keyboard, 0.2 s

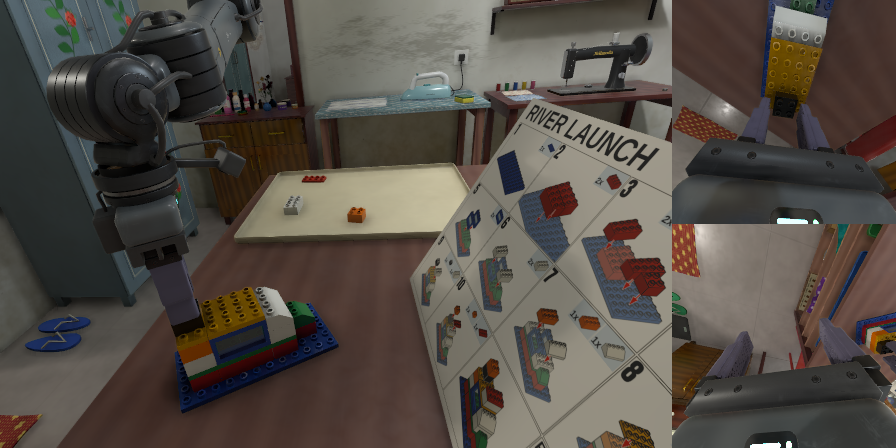R -483 139 383, 0 100 0, 94 0 35, 94. L -192 237 325, 0 100 0, 44 0 -90, 39. Base. Camera 351, -4 45 89, 100 9 0

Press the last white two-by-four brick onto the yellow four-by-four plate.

L> d3 r25 w17 e1
